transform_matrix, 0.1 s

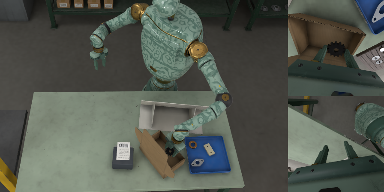R 406 -242 199, 15 23 -96, -99 1 -15, 51. L 486 463 121, 19 -3 -98, 15 99 0, 55. Base. Camera 1196 790 1699, -45 -36 -81, -70 71 7
right matrix: 0.020 -0.989 0.146 0.406 -0.973 0.015 0.231 -0.242 -0.231 -0.146 -0.962 0.199; gripper: 0.051
left matrix: -0.971 0.148 0.186 0.486 0.144 0.989 -0.033 0.463 -0.188 -0.005 -0.982 0.121; gripper: 0.055
base: 0.000 0.000 0.000

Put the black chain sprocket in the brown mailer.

right matrix: 0.020 -0.989 0.145 0.406 -0.973 0.015 0.232 -0.242 -0.232 -0.146 -0.962 0.199
left matrix: -0.971 0.148 0.188 0.521 0.145 0.989 -0.033 0.428 -0.191 -0.005 -0.982 0.106; gripper: 0.045
